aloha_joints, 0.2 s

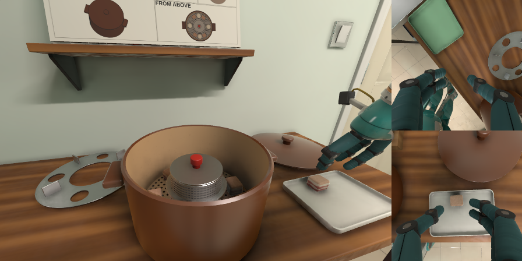R joints 76 99 -92 126 67 -46 144, 401 -384 87, 36 1 -93, 3 -100 0, 47, tips 0 -33 146, 12 31 147, -12 31 147. L joints 74 87 -57 117 -81 89 12, 391 322 206, 1 -1 -100, 80 -60 1, 39, tips 0 29 146, 12 -28 146, -12 -28 146. Torso joints 482. Base. Head -14 22. Camera 198 -23 275, 90 -23 -37, -24 -97 0
[1.291, 1.523, -0.994, 2.046, -1.418, 1.560, 0.201, 0.31, 0.000, 0.029, 0.146, 0.012, -0.028, 0.146, -0.012, -0.028, 0.146, 1.329, 1.730, -1.603, 2.196, 1.166, -0.809, 2.509, 0.37, 0.000, -0.033, 0.146, 0.012, 0.031, 0.147, -0.012, 0.031, 0.147, 0.482, 0.000, 0.000, 0.000, -0.246, 0.383]

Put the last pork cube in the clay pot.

[1.291, 1.523, -0.994, 2.046, -1.418, 1.561, 0.201, 0.31, 0.000, 0.029, 0.146, 0.012, -0.028, 0.146, -0.012, -0.028, 0.146, 1.281, 1.669, -1.616, 2.142, 1.112, -0.760, 2.508, 0.37, 0.000, -0.033, 0.146, 0.012, 0.031, 0.147, -0.012, 0.031, 0.147, 0.482, 0.000, 0.000, 0.000, -0.244, 0.383]
